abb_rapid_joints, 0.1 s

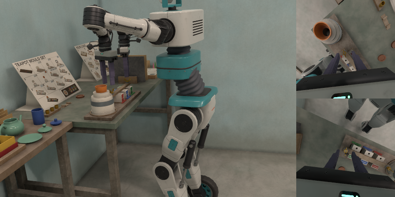R joints 88 16 -89 105 -92 91 -117, 380 -9 128, 0 0 -100, -43 90 0, 50. L joints 122 59 -124 130 -81 75 138, 343 242 142, 0 -1 -100, 96 -29 0, 50. Torso joints 367. Base. Camera -534 1506 496, 44 -85 -29, -90 -44 -6
T_ROB_R: MoveAbsJ [87.9,16.4,-88.6,105.0,-91.6,91.1,-117.0], vmax, fine, tool0;
T_ROB_R: g_MoveTo 49.9;
T_ROB_L: MoveAbsJ [122.0,59.3,-124.2,130.3,-81.4,75.2,138.4], vmax, fine, tool0;
T_ROB_L: g_MoveTo 50.4;
Set_torso [367.0];
Set_base [0.0,0.0,0.0];

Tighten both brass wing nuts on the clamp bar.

T_ROB_L: MoveAbsJ [120.8,58.5,-125.7,132.5,-84.5,73.1,152.7], vmax, fine, tool0;
